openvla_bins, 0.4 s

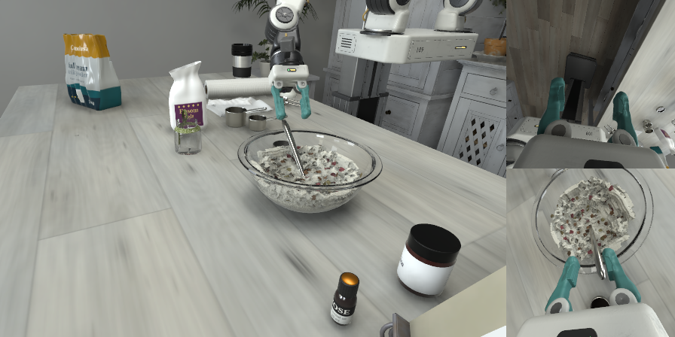R 80 -114 629, 11 98 -19, -98 7 -19, 35. L 708 -341 686, -3 89 46, -89 19 -42, 72. Camera 319, 3 -89 -46

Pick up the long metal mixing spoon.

129 168 119 127 119 123 124 128 128 128 128 128 128 255
